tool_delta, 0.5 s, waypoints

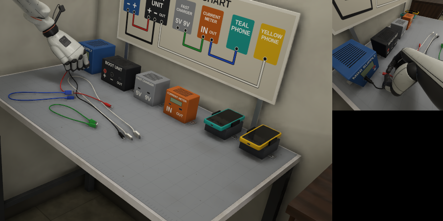R -300 634 1617, 9 86 50, 87 18 -46, 0, tips 25 52 154, 26 77 157, 9 64 90, -15 60 80, -31 59 73. Base. Camera 674, 6 44 90, 99 -14 0

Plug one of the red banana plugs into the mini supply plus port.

R505498499506504534500t501508496i502492496m500500500r500501499l500500499 B500500500
